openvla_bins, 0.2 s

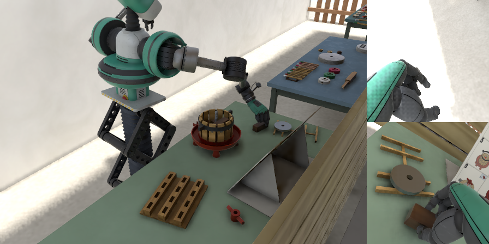R 427 3 1715, 19 86 48, 59 28 -75, 16, tips 15 25 124, 15 68 125, 7 43 70, -10 40 62, -21 40 56. L -221 -613 2077, 3 86 51, -42 47 -77, 22, tips 15 -21 124, 15 -73 125, 7 -43 74, -10 -40 66, -21 -39 59. Base. Camera 1695, -3 -86 -52

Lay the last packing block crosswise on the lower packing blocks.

128 123 125 128 128 128 3 128 128 128 128 128 128 128 128 127 128 128 127 128 128 127 128 128 128 128 128 128 60 128 128 128 128 128 128 128 128 128 128 128 128 128 128 128 128 128 128
